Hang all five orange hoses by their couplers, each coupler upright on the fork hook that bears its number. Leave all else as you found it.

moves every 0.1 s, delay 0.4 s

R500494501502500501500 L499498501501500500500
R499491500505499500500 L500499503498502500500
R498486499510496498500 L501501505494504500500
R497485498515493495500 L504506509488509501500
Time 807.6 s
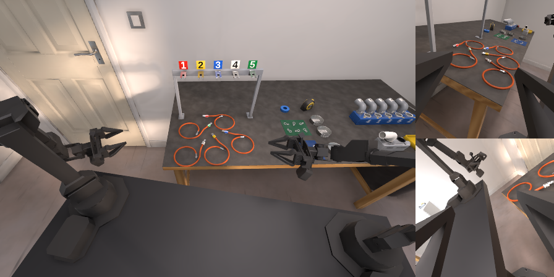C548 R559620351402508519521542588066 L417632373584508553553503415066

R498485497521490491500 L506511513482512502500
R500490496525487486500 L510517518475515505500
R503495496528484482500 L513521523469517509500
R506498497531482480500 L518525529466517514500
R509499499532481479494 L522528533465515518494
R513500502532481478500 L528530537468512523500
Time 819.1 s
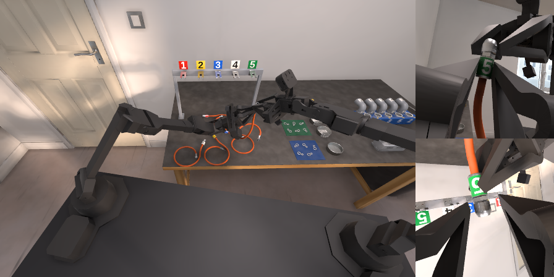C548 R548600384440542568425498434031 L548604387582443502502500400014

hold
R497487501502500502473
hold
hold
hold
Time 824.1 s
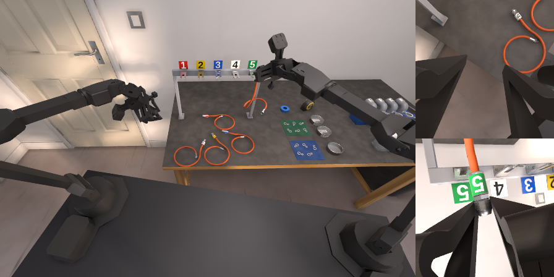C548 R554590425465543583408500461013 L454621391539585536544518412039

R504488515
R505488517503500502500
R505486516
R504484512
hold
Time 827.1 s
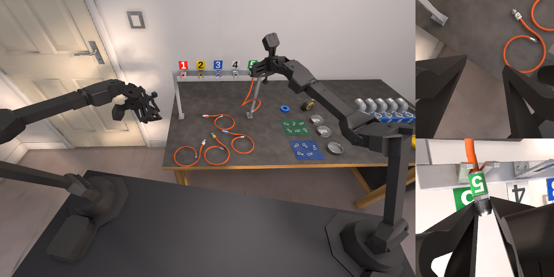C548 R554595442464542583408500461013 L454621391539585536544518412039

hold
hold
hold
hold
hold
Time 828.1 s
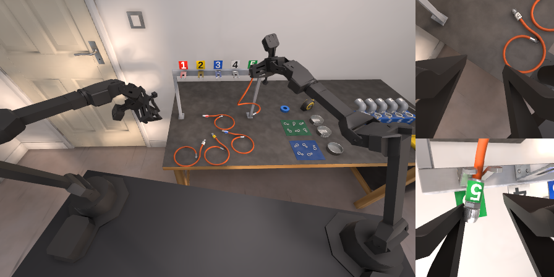C548 R554596442465543583408500461039 L454621391539585536544518412039

hold
hold
hold
hold
hold
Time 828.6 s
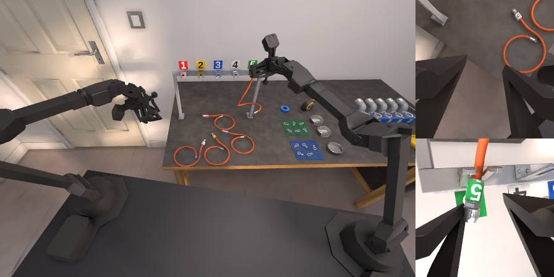C548 R554596442465543583408500461039 L454621391539585536544518412039

hold
hold
hold
hold
hold
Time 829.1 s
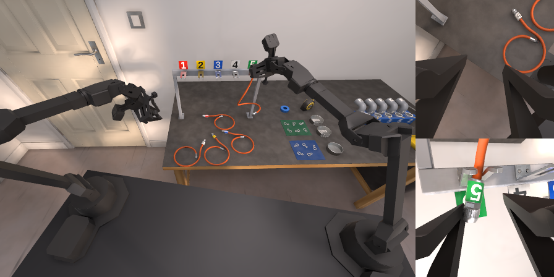C548 R554596442465543583408500461039 L454621391539585536544518412039

hold
R505478491503500502500 L508496507502501499500
R508469481504500502500 L518501512502504500500
R513462465 L532511518500506501500
R518454451504500502500 L544519521499508501500
R529467439499501500500 L552531523498508502500
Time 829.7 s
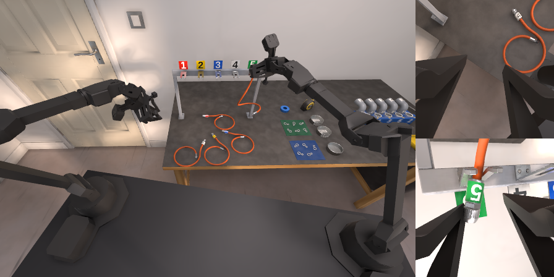C548 R554596442465543583408500461039 L454621391539585536544518412039

R538486433493502498500 L555540525497509502500
R545505433487503495500 L557548525497508502500
R549518436482503492500 L557553526497507502500
R550526438478504491500 L557554532498505501500
R549529437476503491500 L555551540499503499500
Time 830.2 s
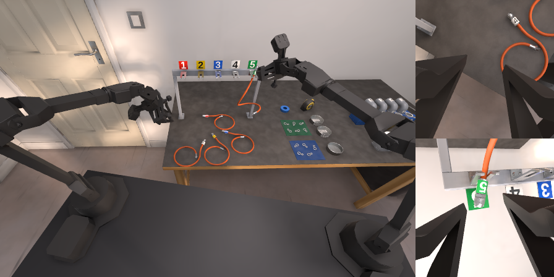C548 R561593429466547582408500462039 L466631397538588530537515408039

R547527435476503491500 L548538556501498497500
R546524433477502492500 L538524570504494496500
R545519432478502492500 L526505581507491495500
R544515432479501493500 L513492588509489494500
R539511436481500495500 L506485585509489493500
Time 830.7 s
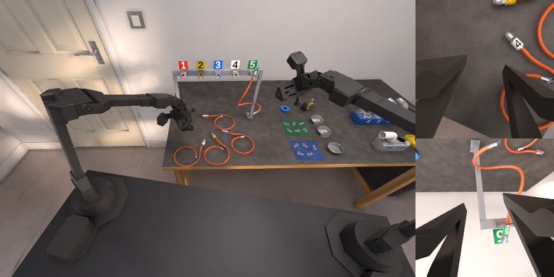C548 R579607404477573564406501465039 L486655409536591521530511405039

R533508443484500496500 L504485576509490494500
R526505454488500497500 L506491558508492495500
R519503466492500498500 L509496541506495496500
R511499479 L509496524
R506496489 L507492515504499497500
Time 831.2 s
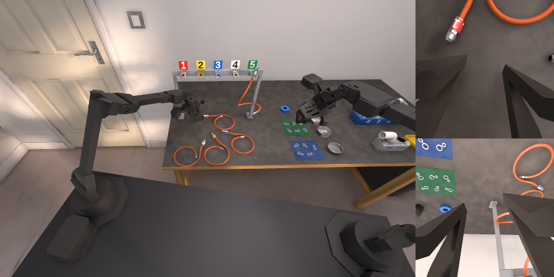C548 R595618379487592538406501466039 L494661437537587531540515410039

hold
R502493498
L503487508503498498503
L506494508503495498500
L509503509503492498497
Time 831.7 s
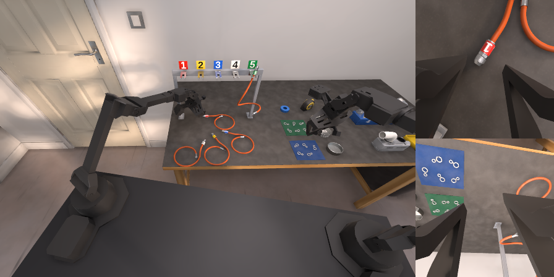C548 R601621368490596527406500466039 L495664448537586536545517412039

L512509509503491497500
L515509509503493497492
L515506509504495498500
L513502511504497498500
L511498510
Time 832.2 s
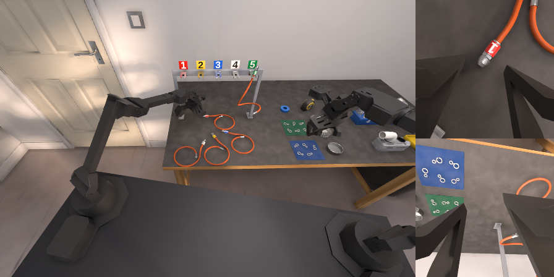C548 R601621368490596527406500466039 L495666450535585538550517415042

L509494509
L508490507
L508488506503500498494
L507488505
hold
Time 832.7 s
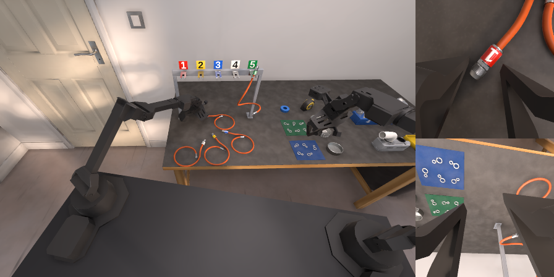C548 R601621368490596527406500466039 L498674452532585541556518419034

hold
L506487504502500498472
hold
hold
hold
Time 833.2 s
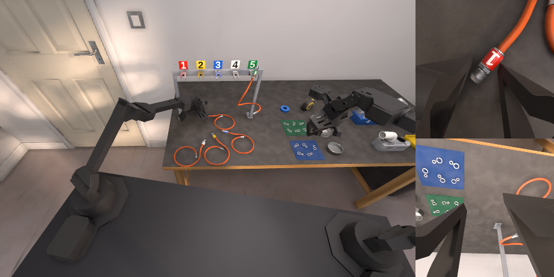C548 R601621368490596527406500466039 L498675452532585542556518419028

hold
hold
L504478497503501498500
L502469490505502500500
L498456481510506505500
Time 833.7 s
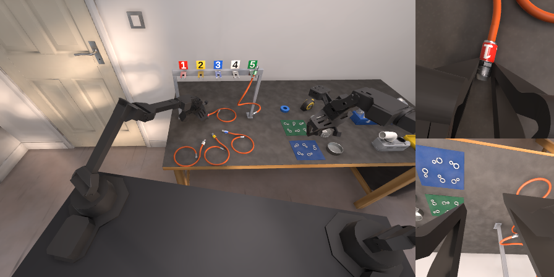C548 R601621367490596527406500466039 L498675452532585541556518419014

L498444476517512511500
L502436478524519516500
L505436483529524521500
L508441489531527524500
L510444494532529526500
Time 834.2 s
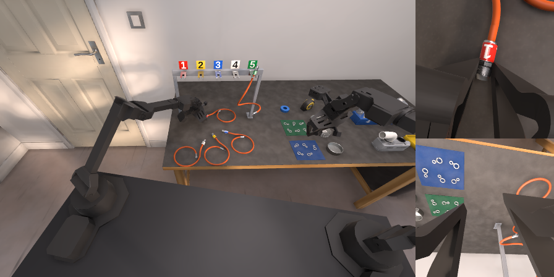C548 R601621367490596527406500466039 L496673449529586543553523418014

L512445496531529527500
L513444496531528529500
L513442493530527531500
L512440489529525532500
L506436484528522535500
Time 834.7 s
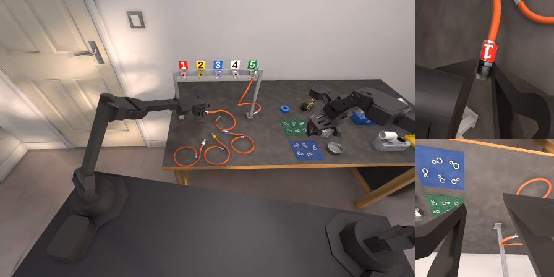C548 R601621367490596527406500466039 L497659442519576562511561422014

L499431479526518536500
L487421473524514539500
L477412468520511540500
L468406465515508539500
L462404465510506537500
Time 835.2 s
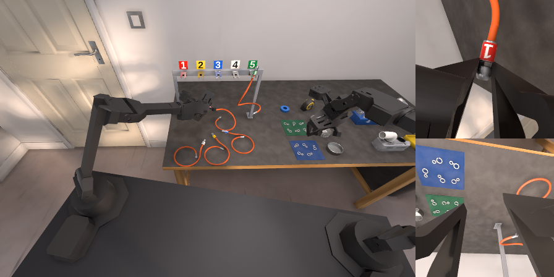C548 R601621367490596527406500466039 L499647439513561578459575448014

L460403465504506534500
L460405467499507531500
L462415473496508526500
L466426483495507520500
L475444497496506513500
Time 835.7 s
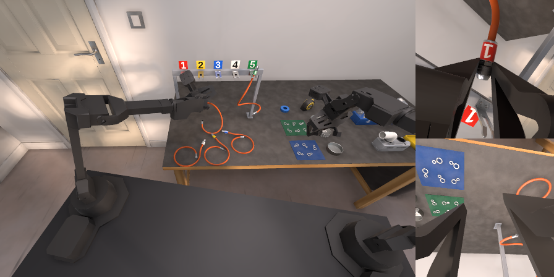C548 R601621367490596527406500466039 L490618427495545589412540475014

L484461508498504507500
L489473511500502502500
hold
hold
hold
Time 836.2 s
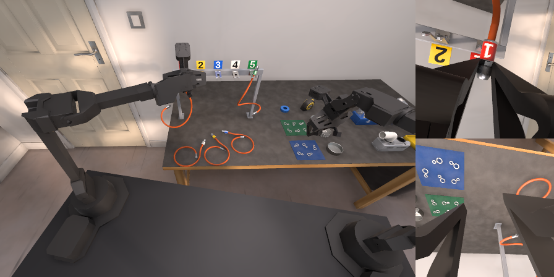C548 R601621367490596527406500466039 L478597418487549586401503483014

hold
hold
hold
hold
L498482505
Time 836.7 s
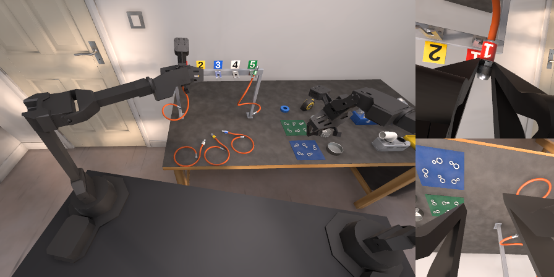C548 R601621367490596527406500466039 L476594421486550585401498485014

L497482509
L496482514
L495483517
L496485515
L498486512
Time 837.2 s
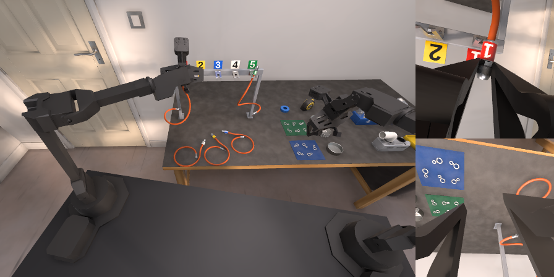C548 R601621367490596527406500466039 L476594421486550585401499485014

L500487508
hold
hold
hold
hold
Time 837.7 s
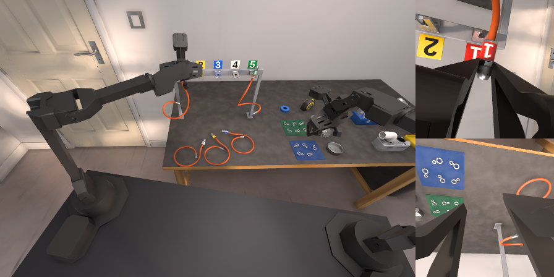C548 R601621367490596527406500466039 L475593425487550585401499485014

hold
hold
hold
L498488508
L497489513
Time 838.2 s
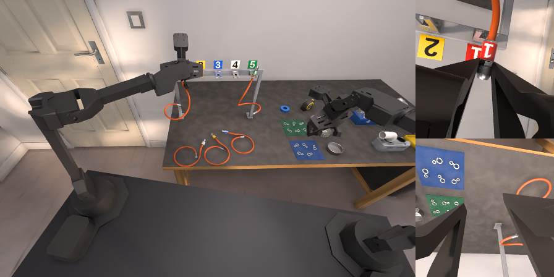C548 R601621367490596527406500466039 L475593426487550585401499485014

L497489517
L497488520
L498486522
L499486524
L498490524
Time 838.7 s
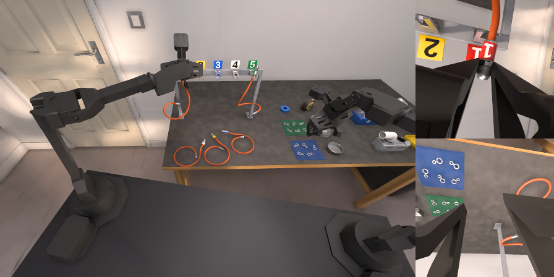C548 R601621367490596527406500466039 L475593427487550585401499485014

L497495522503499497500
L496501516503499498500
L496504510502499499500
L496501505
hold
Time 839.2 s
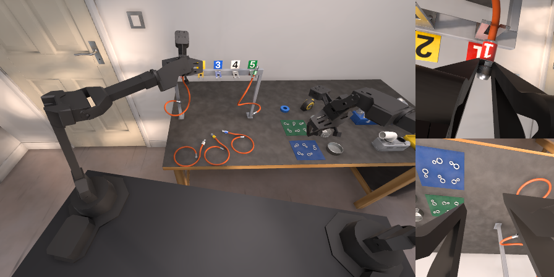C548 R601621367490596527406500466039 L475594435487550585401500485014

hold
hold
hold
R501492501
L497495501501500499526
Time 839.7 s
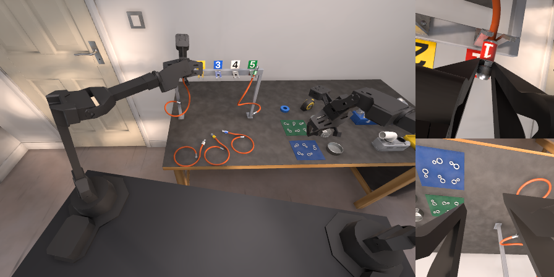C548 R601621367490596527406500466039 L475597438486550586401500484014

hold
hold
hold
hold
hold
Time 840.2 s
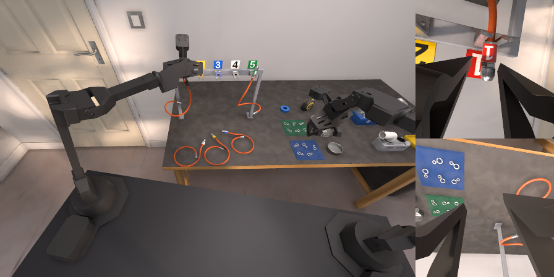C548 R601621367490596527406500466039 L475597438486550586401500485039

hold
hold
hold
hold
hold
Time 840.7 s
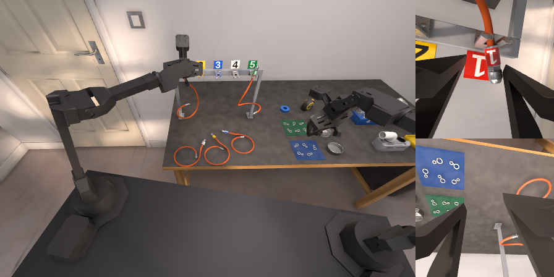C548 R601621367490596527406500466039 L475598438487550586401500485040

hold
hold
hold
hold
hold
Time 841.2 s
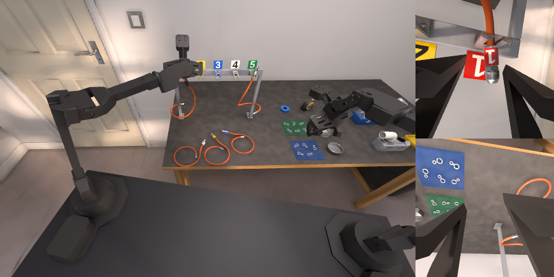C548 R601621367490596527406500466039 L475598438487550586401500485040

hold
hold
hold
R501492501502500501500
L498489496
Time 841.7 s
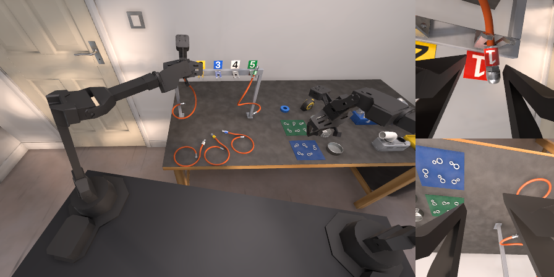C548 R601621367490596527406500466039 L475598438487550586401500485040

L501483485502500499500
L504478471
L510473455502502499500
L516480446498506502500
L523501446490513509500
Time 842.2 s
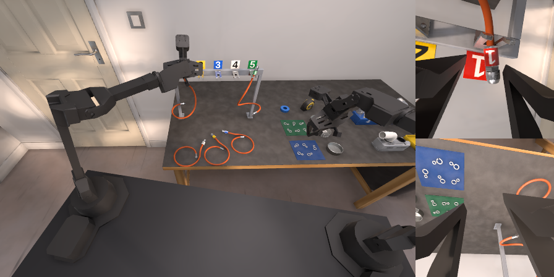C548 R601621367490596527406500466039 L475598438486550585401499484040

L527521456483519516500
L528530472480524518500
L528535485480527518500
L530540494479529517500
L531541498480531516500
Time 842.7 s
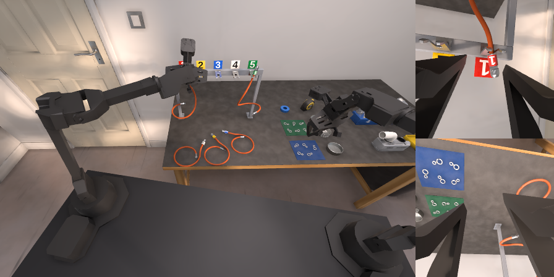C548 R601621367490596527406500466039 L481598422488556582401490493040

L530542500481533514500
L530541500483534512500
L532538500484536511500
L533536500486537509500
L532533502488539507500
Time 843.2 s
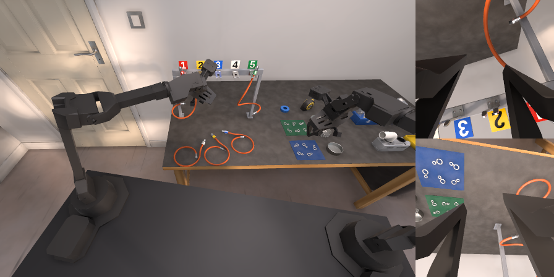C548 R601621367490596527406500466039 L492617415499577564414466539040

L531530504490540504500
L530527507493540502500
L529525511495541500500
L529524514498541498500
L529524516500539496500
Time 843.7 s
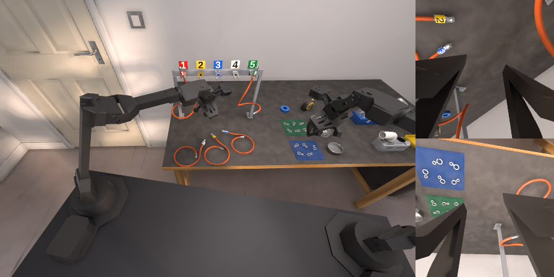C548 R601621367490596527406500466039 L504637414511591541455468583040

L528525517502534495500
L526523516502527494500
L523519512502518495500
L518510509502510495500
L513500506
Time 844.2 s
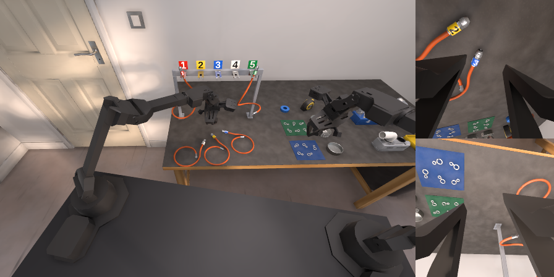C548 R601621367490596527406500466039 L513651416525594524507474596040

hold
hold
L506486505503500497500
hold
hold
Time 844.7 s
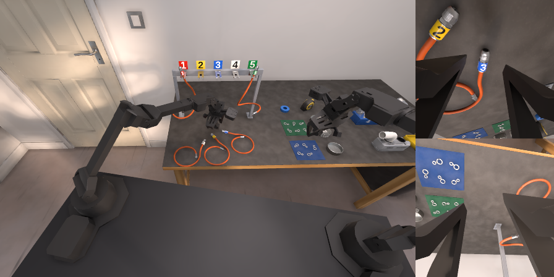C548 R601621367490596527406500466039 L520663419533593516531474591040

L512493504503498497496
L519501503502495497491
L523508503502494497500
L524511502502495497500
L521508504
L517504506503499497497
L513498507
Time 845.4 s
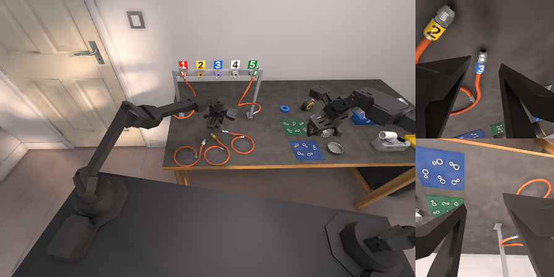C548 R601621367490596527406500466039 L520664420533593517530473592031

L511494506
L510490504502499497495
L509488503
L508486502502500497477
L508486502
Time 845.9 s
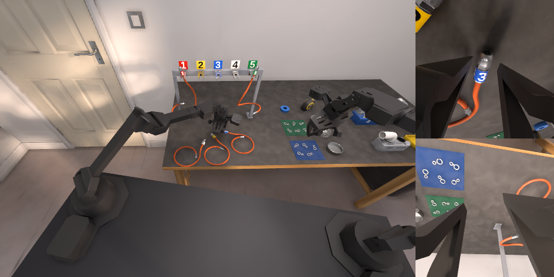C548 R601621367490596527406500466039 L526673420532593518525473593028

hold
hold
hold
hold
L505476499503501498500
L503466497504502500500
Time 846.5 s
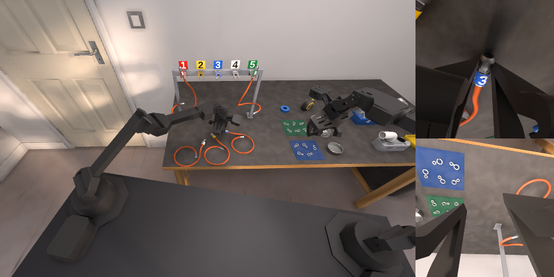C548 R601621367490596527406500466039 L527674421532593518524473593014

L499449495509507502500
L497431495514512505500
L496417497522518508500
L495413498528522512500
L493416499532525516500
L493418500534526518500
L494419501535525519500
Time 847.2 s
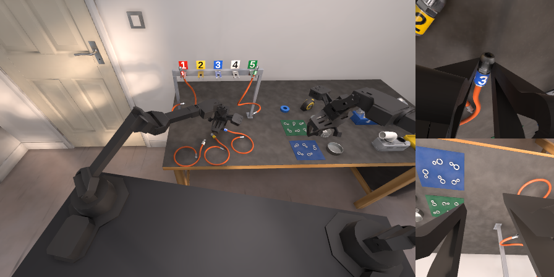C548 R601621367490596527406500466039 L525667420527594522533469589014

L494419501535524520500
L493417501535523521500
L492415500535522522500
L490412499535520522500
L489410499536518523500
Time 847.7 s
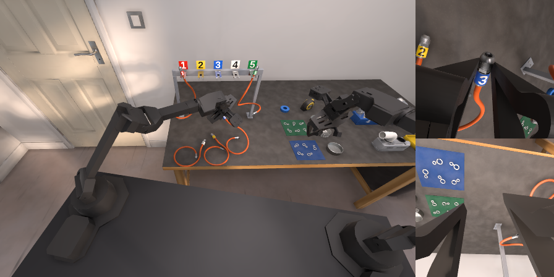C548 R601621367490596527406500466039 L521647419516586548566455560014

L489409498536516524500
L489410499536515524500
L490411504534513521500
L492414510531510517500
L494430517523507511500
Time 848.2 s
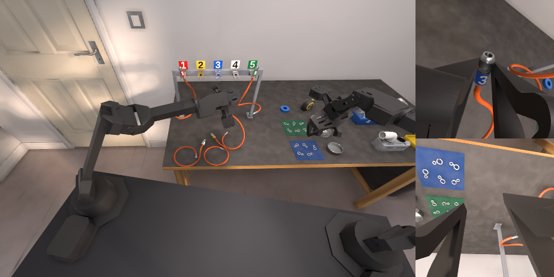C548 R601621367490596527406500466039 L518621420508560580594469514014

L496448519516504506500
L495460517
hold
hold
L499482502503500498500
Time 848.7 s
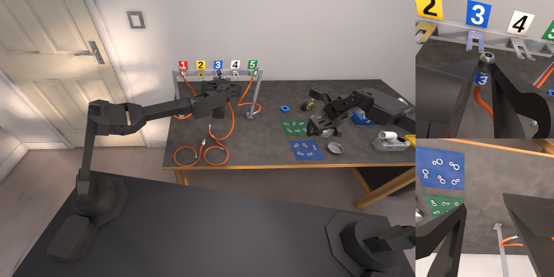C548 R601621367490596527406500466039 L517599422509530595600499492014

hold
hold
L499484501
hold
hold
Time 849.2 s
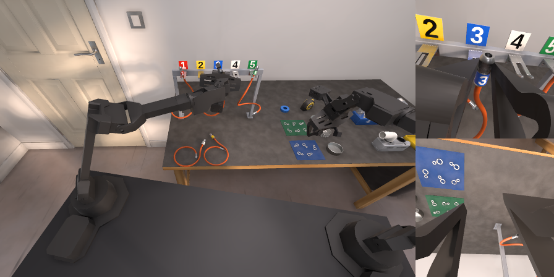C548 R601621367490596527406500466039 L516594426509526596600500491014

hold
L497488505
L495491509502500499500
L496490513502500498500
L496488517
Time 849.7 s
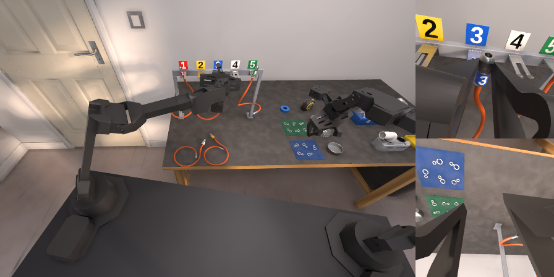C548 R601621367490596527406500466039 L516594426509526596600500491014

L496486518
L496482519
L496483521
L496485525
L496489525503500497500
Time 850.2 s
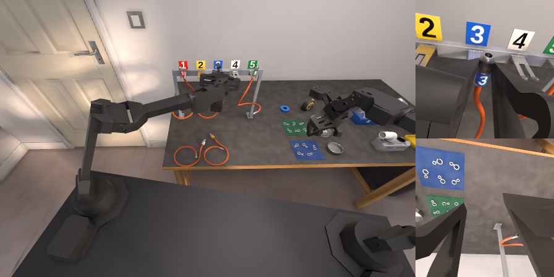C548 R601621367490596527406500466039 L516596429509526596600501491014

L497493522
L497497516
L496500510502500498500
L497498506
hold
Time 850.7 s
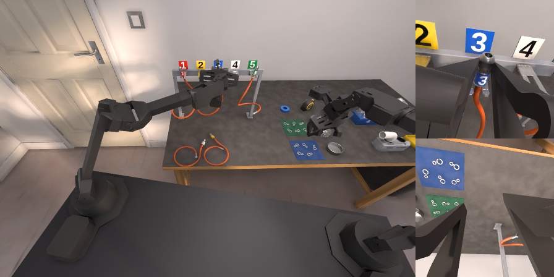C548 R601621367490596527406500466039 L515597437509526596600500491014

L496498503501499500500
hold
hold
hold
hold
